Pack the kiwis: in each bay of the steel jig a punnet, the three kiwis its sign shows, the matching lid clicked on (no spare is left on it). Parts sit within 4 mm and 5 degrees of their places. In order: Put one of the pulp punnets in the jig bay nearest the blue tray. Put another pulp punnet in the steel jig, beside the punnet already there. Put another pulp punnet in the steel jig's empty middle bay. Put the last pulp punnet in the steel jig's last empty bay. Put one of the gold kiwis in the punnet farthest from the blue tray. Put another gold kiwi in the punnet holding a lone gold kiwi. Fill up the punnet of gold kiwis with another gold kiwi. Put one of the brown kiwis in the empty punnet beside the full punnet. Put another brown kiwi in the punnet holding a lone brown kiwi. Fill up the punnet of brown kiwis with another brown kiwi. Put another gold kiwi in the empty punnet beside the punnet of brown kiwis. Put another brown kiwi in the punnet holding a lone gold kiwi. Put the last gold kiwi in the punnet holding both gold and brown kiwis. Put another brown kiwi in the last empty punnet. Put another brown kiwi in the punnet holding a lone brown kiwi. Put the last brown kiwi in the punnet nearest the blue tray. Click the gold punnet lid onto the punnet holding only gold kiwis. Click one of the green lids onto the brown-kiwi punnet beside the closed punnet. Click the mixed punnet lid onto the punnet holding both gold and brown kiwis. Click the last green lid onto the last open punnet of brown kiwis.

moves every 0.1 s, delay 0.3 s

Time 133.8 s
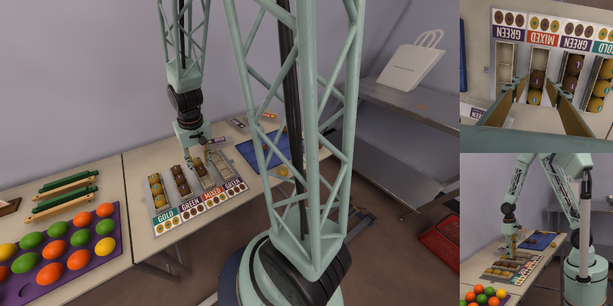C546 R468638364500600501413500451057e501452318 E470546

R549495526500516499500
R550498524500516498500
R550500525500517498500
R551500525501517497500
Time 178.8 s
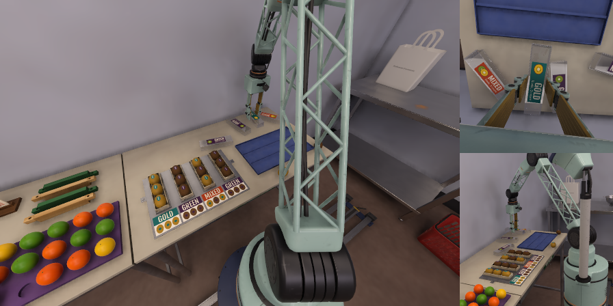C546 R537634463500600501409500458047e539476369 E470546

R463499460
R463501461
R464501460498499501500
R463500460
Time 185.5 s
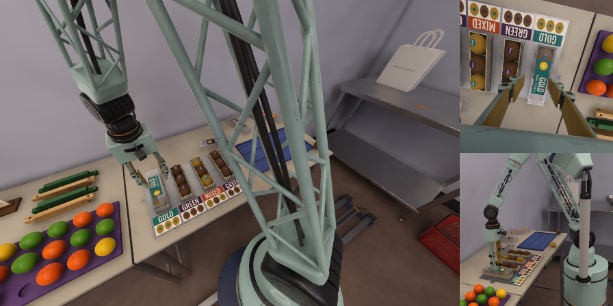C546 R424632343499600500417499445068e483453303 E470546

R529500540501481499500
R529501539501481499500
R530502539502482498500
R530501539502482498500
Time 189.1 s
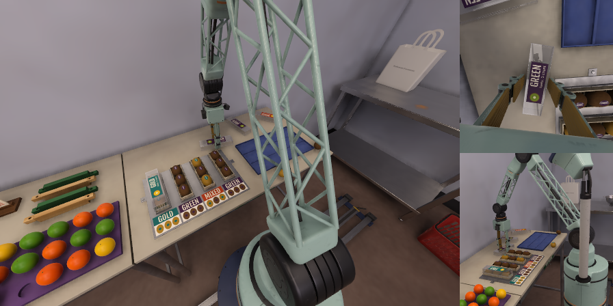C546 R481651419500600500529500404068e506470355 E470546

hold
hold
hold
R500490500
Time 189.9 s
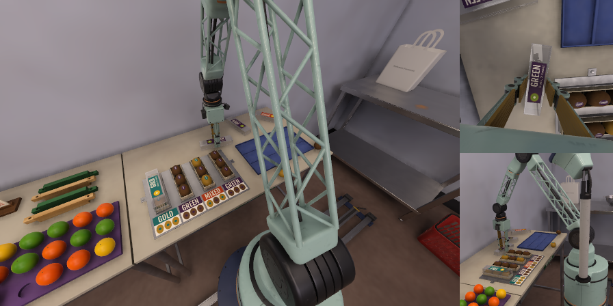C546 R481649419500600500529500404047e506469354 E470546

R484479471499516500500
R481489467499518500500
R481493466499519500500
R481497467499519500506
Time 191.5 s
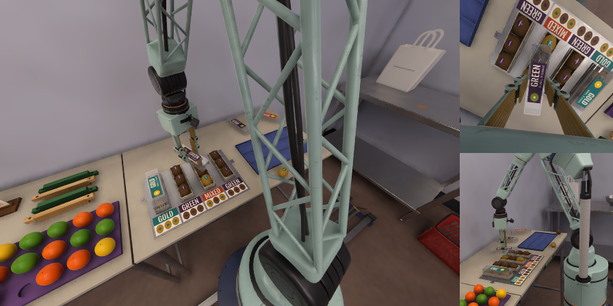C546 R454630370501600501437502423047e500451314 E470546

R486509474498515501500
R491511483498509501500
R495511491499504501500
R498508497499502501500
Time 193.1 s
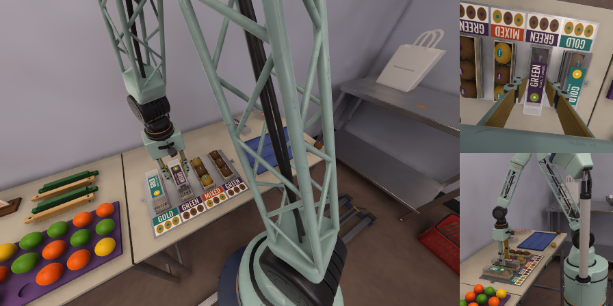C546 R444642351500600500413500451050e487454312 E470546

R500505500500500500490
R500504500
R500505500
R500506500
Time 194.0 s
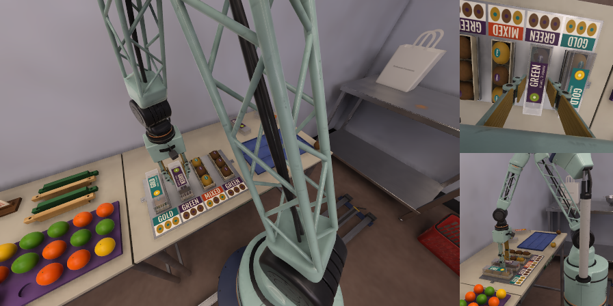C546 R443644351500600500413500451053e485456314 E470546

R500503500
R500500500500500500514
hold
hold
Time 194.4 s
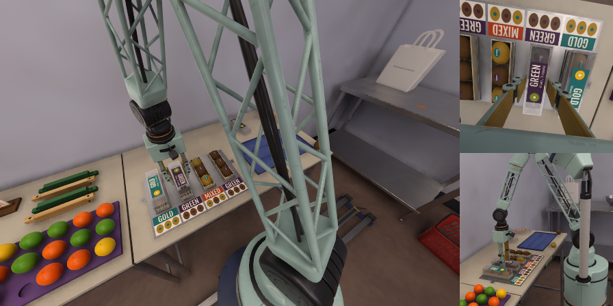C546 R443644351500600500413500451054e485456314 E470546

hold
hold
hold
R500489500
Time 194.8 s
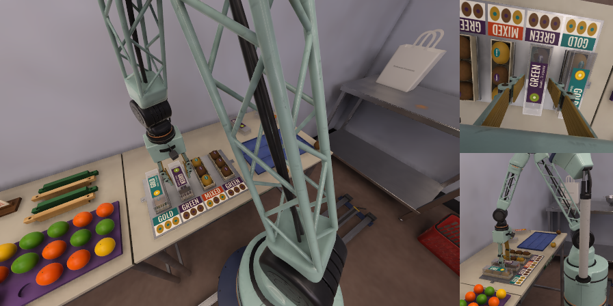C546 R444644351500600500413500451068e486456314 E470546

R502478501
R510470509500499500500
R519470521500498500500
R529478531500496500500
R534490537500495499500
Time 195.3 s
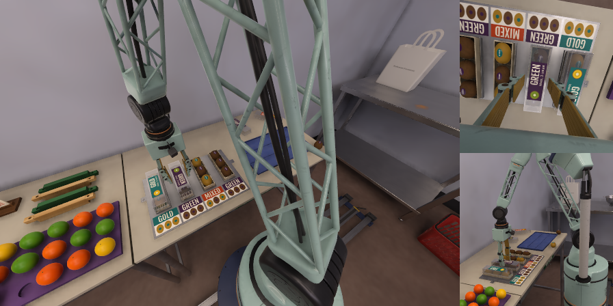C546 R444641351500600500413500451068e489453311 E470546

R537498541500495499500
R539500541501495499500
R539500541501495498500
R538501541502495498500
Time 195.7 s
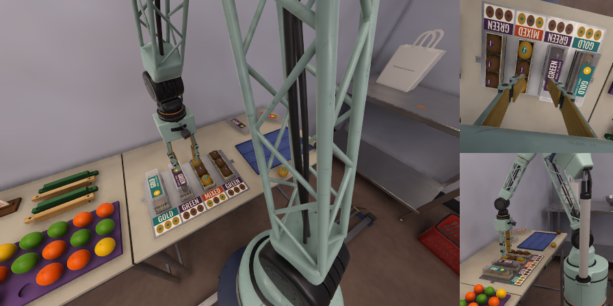C546 R455630363499600500416499446068e501450311 E470546

R538501541502495498500
R539501541502494498500
R539501541502494497500
R539501541502495497500
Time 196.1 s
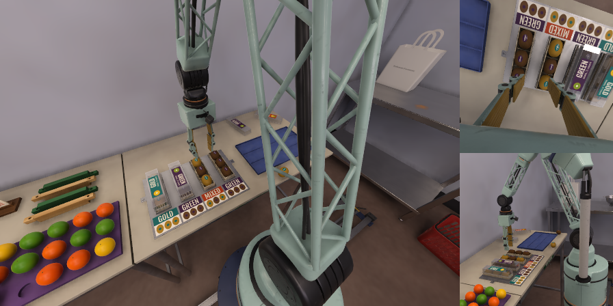C546 R470629379498600498420497441068e509451320 E470546

R538501541502495498500
R538501541502495498500
R539500541502495498500
R539501541502495498500
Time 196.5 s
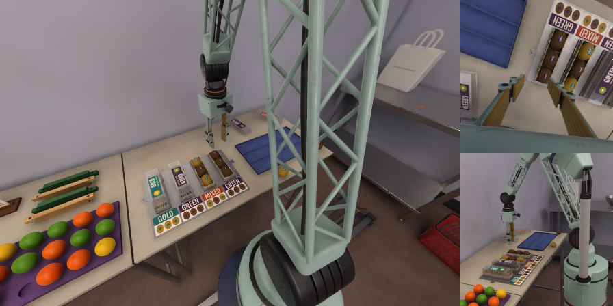C546 R486629397498600498425498434068e516454330 E470546

R539502541502495498500
R538501540502495498500
R538501542502494498500
R538501541502494498500
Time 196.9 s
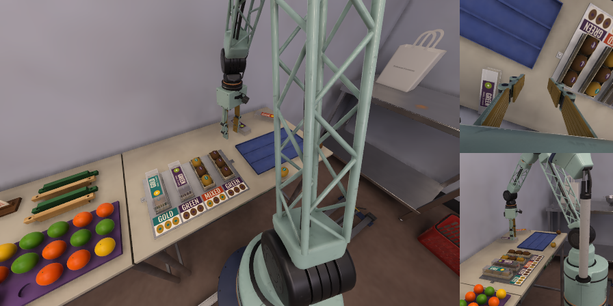C546 R503629414498600498430498428068e524457340 E470546

R539501541502495498500
R539501541502495498500
R538501542502495498500
R538502541501495499500
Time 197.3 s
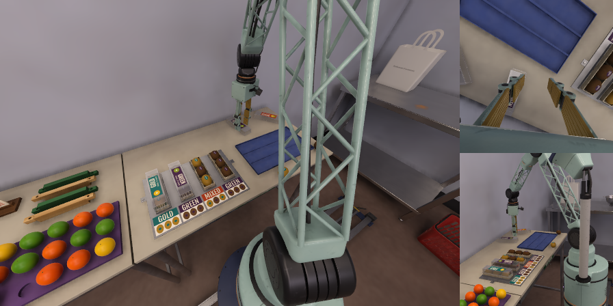C546 R522629434498600499438498422068e532463351 E470546

R538501541502495499500
R539501541502495498500
R538501541502495498500
R539502541502494499500
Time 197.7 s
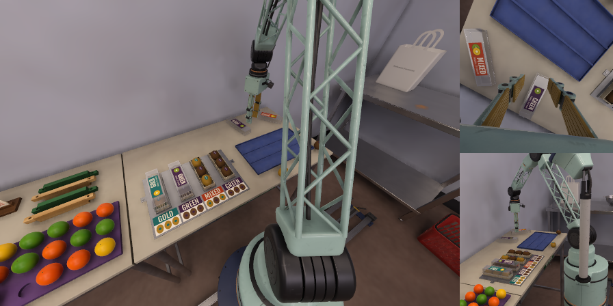C546 R538629452499600498444498417068e540470362 E470546

R539503541502494499500
R538506540502495499500
R533512536502496499500
R528515530502496498500
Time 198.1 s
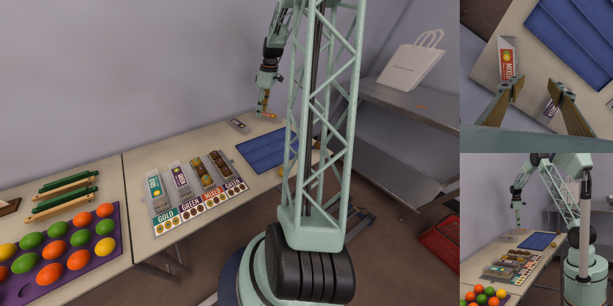C546 R553629468499600498450498414068e549479373 E470546

R517516519
R508514509
R503509503
R501505502
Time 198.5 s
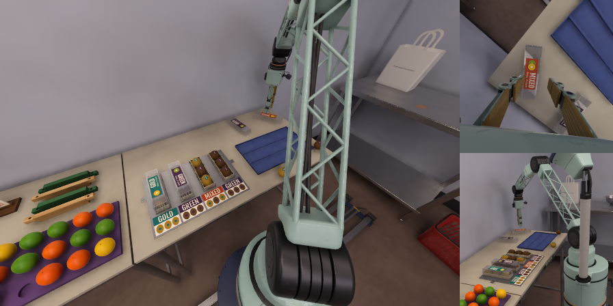C546 R568632484499600498456498410068e556491384 E470546

hold
hold
hold
R500509500
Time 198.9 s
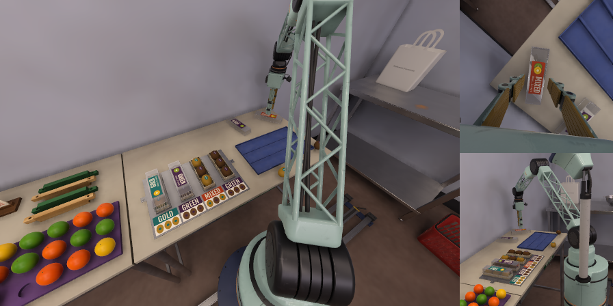C546 R571637488500600499457499410068e558494387 E470546

R500518499
R500526499
R500526499
R500521500
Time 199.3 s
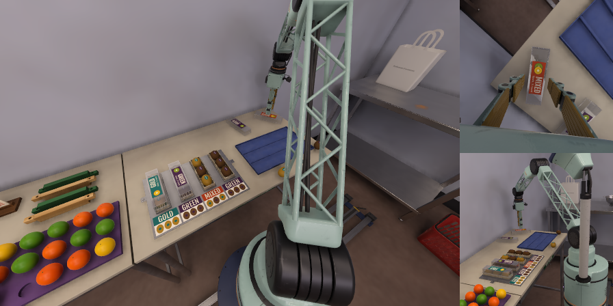C546 R571639488500600500457500410068e557494387 E470546

R500513500
hold
R500502500
hold
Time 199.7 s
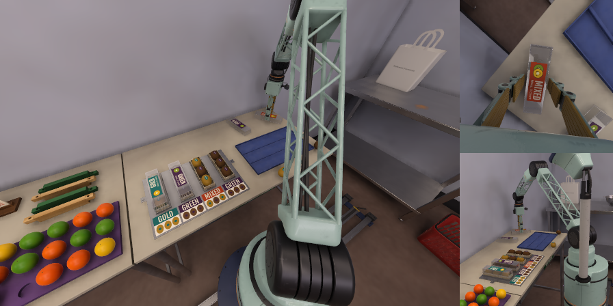C546 R571649487500600499457500410068e558499391 E470546

R500500500500500501477
hold
hold
hold
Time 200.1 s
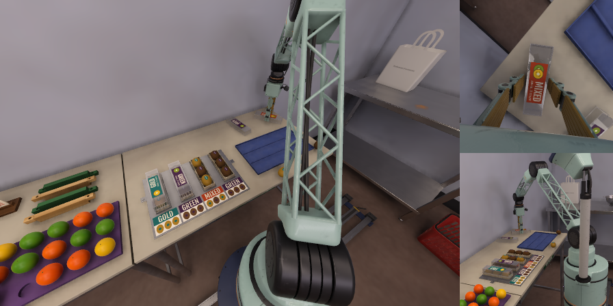C546 R571651487500600500457500410068e558499391 E470546

hold
hold
hold
hold
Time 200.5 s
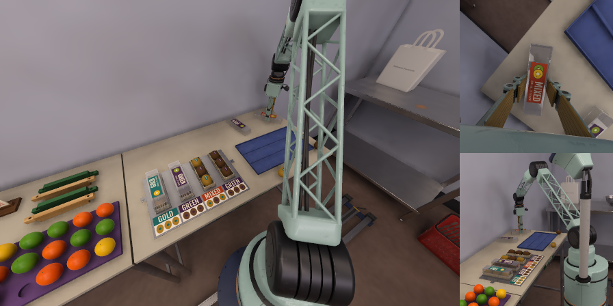C546 R571651487499600500457500410051e558499391 E470546

R500490500
R499478499
R495464494
R489457488500502500500
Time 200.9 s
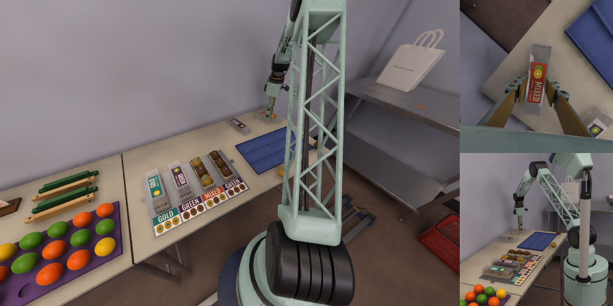C546 R571650487499600500457499410047e558499391 E470546

R479464475500504499500
R470477464500505500500
R465488459499506500500
R465493458498506500500
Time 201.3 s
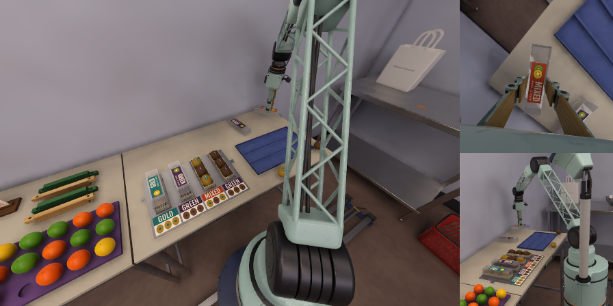C546 R569637485499600501456500410047e556491384 E470546

R464498457498506501500
R464500456498506501500
R464500457498506501500
R463500457498506501500
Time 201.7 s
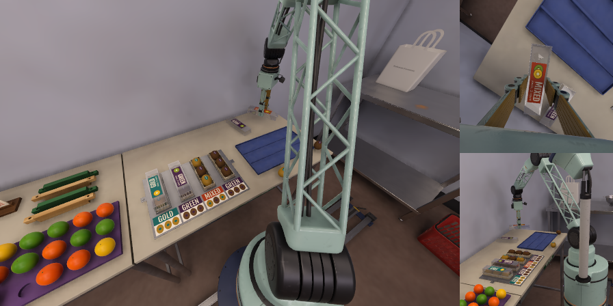C546 R553630466501600502448502415047e548477370 E470546

R464500457498506501500
R464501457498506501500
R464501457497506501500
R464500457497506501500
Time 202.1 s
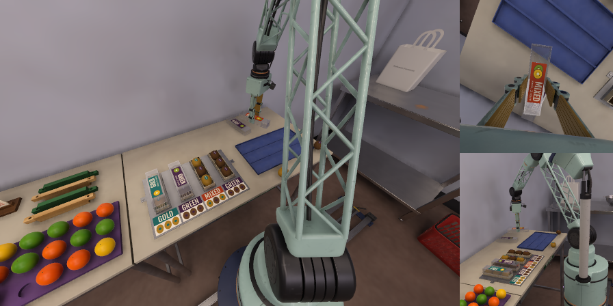C546 R539629449501600502441502419047e539467358 E470546

R464500457498506501500
R464500457498506501500
R463500457498506502500
R463501457498506502500
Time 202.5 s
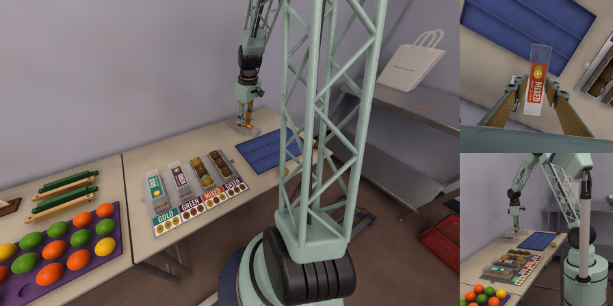C546 R521629428501600502433502426047e531460347 E470546

R464500457498506502500
R464501457498506501500
R464501457498506501500
R463500457498506502500
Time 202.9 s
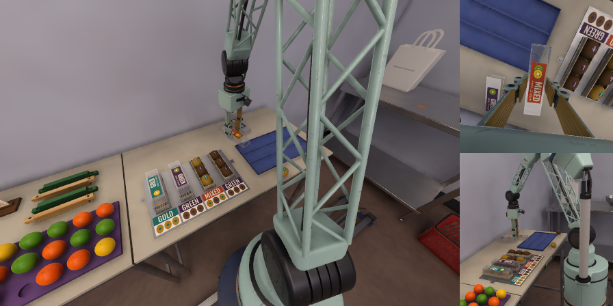C546 R505629409501600502426502433047e524455335 E470546

R463500457498506502500
R464500457498506502500
R464501457497506502500
R465502458497506502500
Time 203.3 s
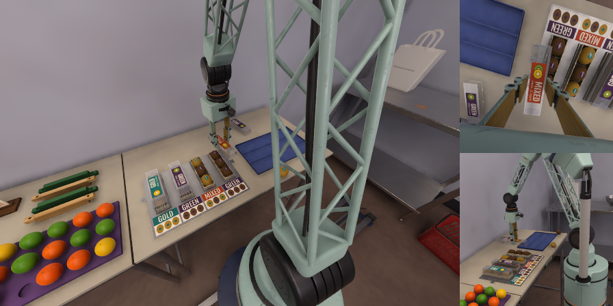C546 R489629390502600502420503440047e517451324 E470546

R467506462498505502500
R472509467498504502500
R482511478498503502500
R491512490
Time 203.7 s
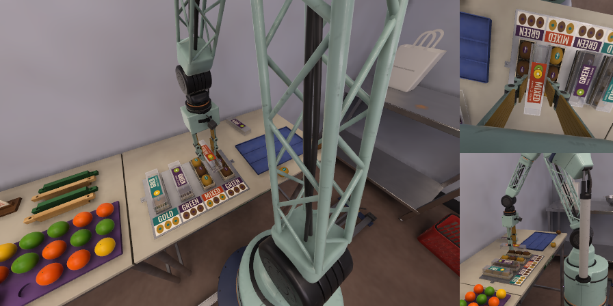C546 R474630372502600502415503448047e510449314 E470546

R497509496
R499504499
R500501500
hold
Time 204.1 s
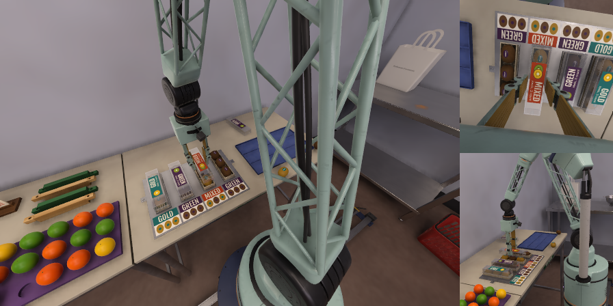C546 R467634364501600502413502451047e504449312 E470546

hold
hold
R499507500
R500514500
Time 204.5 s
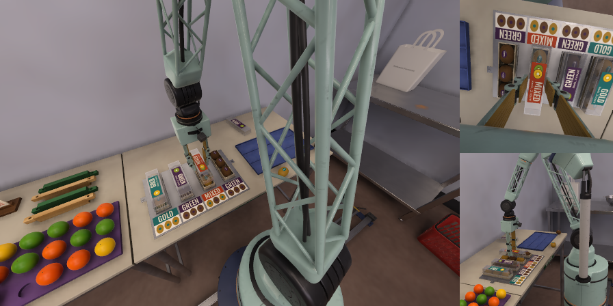C546 R467635363500600500413500451047e504450314 E470546

R500517500
R500515500500501500506
R500510500
R500506500500500500500
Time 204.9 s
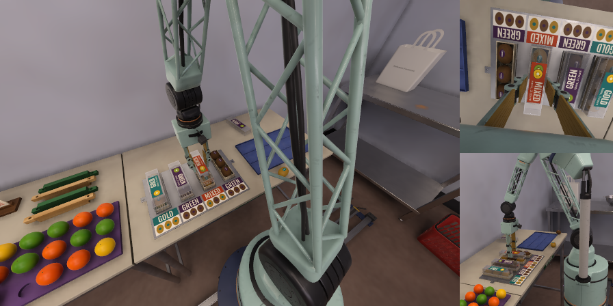C546 R467639363500600500413500451049e502451316 E470546

R500504499
R500504499500500500490
R501505500
R500505500
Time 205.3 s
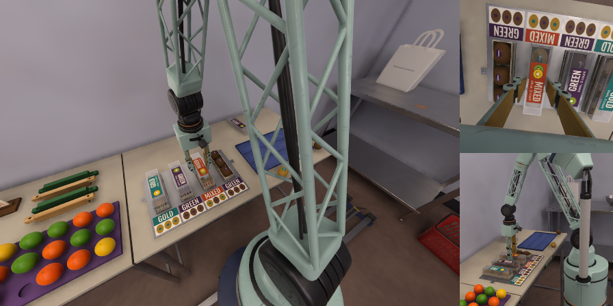C546 R467643364500600500413500451052e499453320 E470546

R500504500
R500504500
R500506500
hold
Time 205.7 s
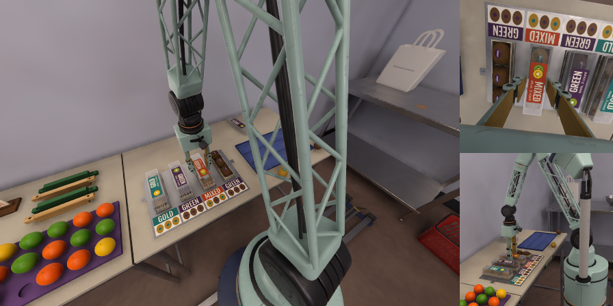C546 R467644363500600500413500451053e499454321 E470546

R500507500
hold
hold
R500503500
R500500500500500500514
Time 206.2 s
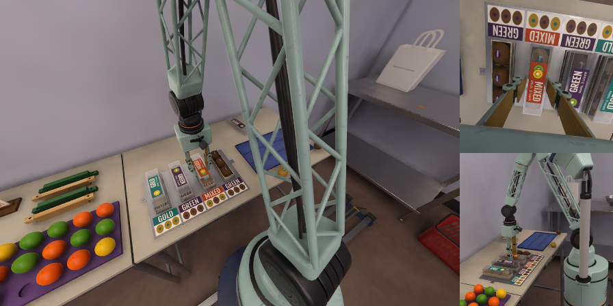C546 R467644364500600500413500451054e499454321 E470546

hold
hold
hold
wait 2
R500490500
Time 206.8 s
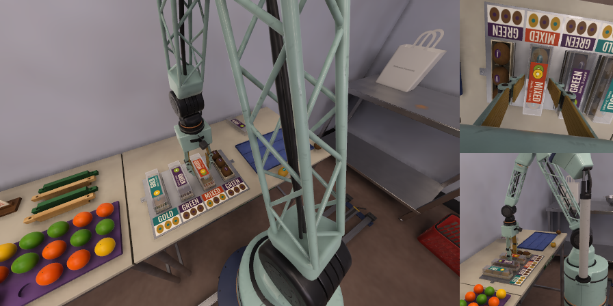C546 R467644363500600500413500451068e499454321 E470546

R501479502
R506471510500499500500
R511470523
R517478536499499499500
R522489545499498499500
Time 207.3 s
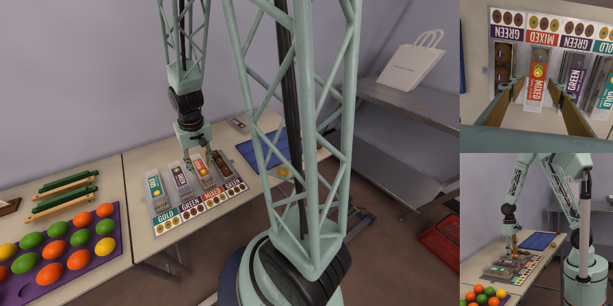C546 R467641364500600500413500451068e502452317 E470546

R524498549500498499500
R525499548501498499500
R524501549501498499500
R525501550502498498500
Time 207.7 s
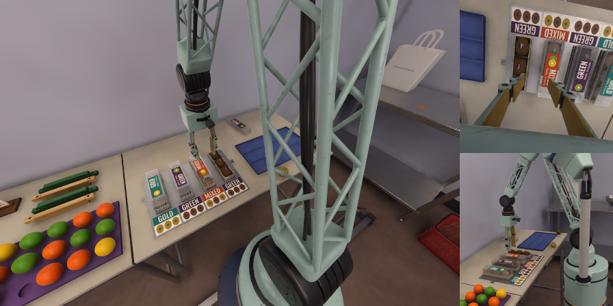C546 R472630375499600500414499449068e510450318 E470546

R526501549502498498500
R525501549502498499500
R525502550502498499500
R524501550502498499500
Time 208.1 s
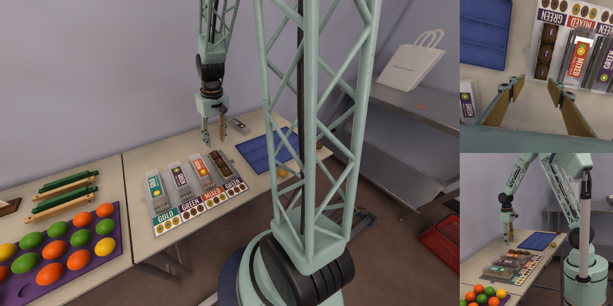C546 R484630399499600498416498446068e514454331 E470546

R524501549502498498500
R525501549502498498500
R525501549503498499500
R525502550502498499500
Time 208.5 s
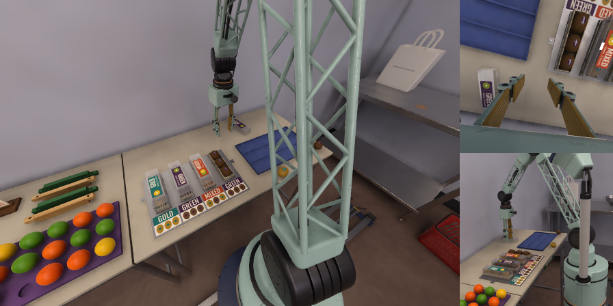C546 R495629421499600498418498443068e518460344 E470546

R525503549502497499500
R524506549
R522511542502498499500
R517516534
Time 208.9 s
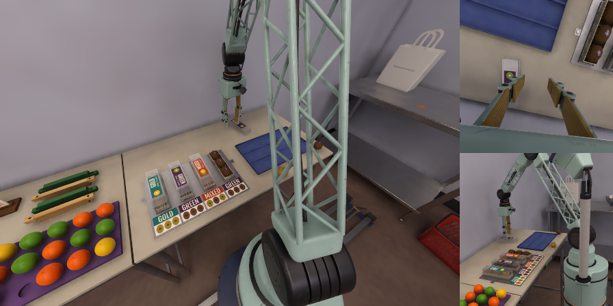C546 R505629442499600498420498441068e523467357 E470546

R511516522503499499500
R505513510
R502508503
R501505501
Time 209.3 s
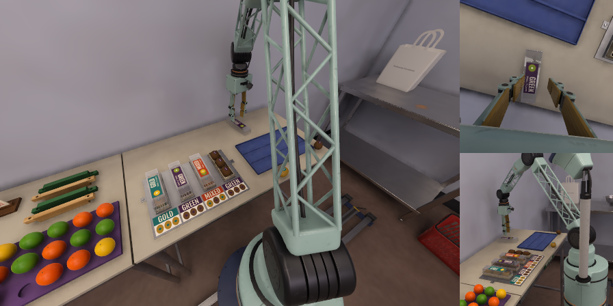C546 R514633458499600498422498438068e527477369 E470546

hold
hold
R501509500
R501518500
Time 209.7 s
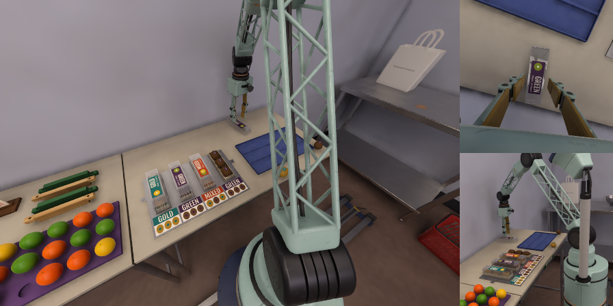C546 R516637463500600499422500438068e527479372 E470546

R500526500
R500526499
R500521500
R500512500
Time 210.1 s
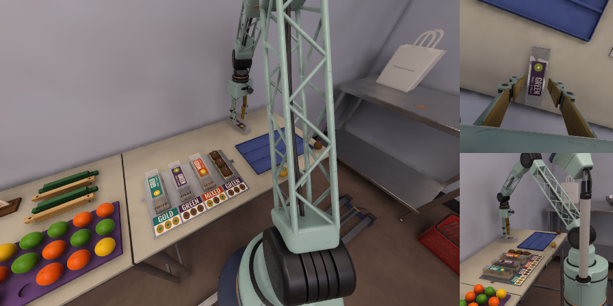C546 R516642463500600500422500438068e527480373 E470546

R500504499
R500502500
hold
R500500500500500500477
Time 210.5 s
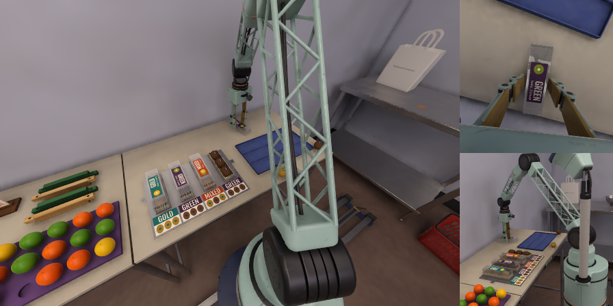C546 R516650463500600500422500438068e527484378 E470546

hold
hold
hold
hold
hold
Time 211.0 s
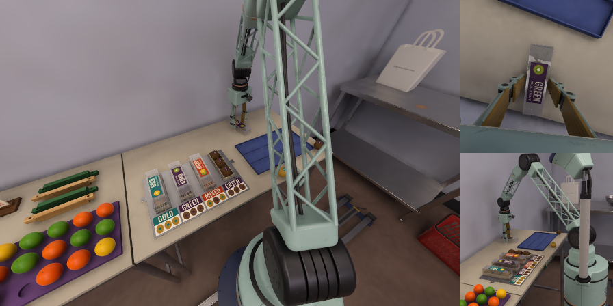C546 R516651463500600500422500438067e527484378 E470546

hold
hold
R500491500
R500480499
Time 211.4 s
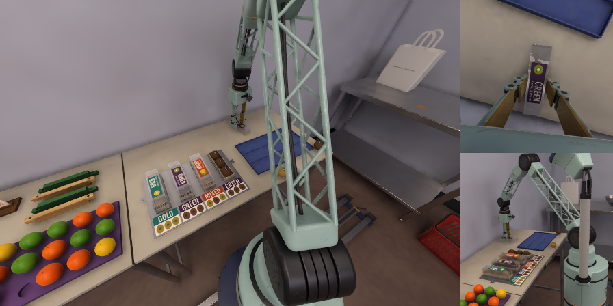C546 R516651463500600500422500438048e527484378 E470546

R499467495
R497460490500501500500
R492464475499502500500
R488475461499502500500
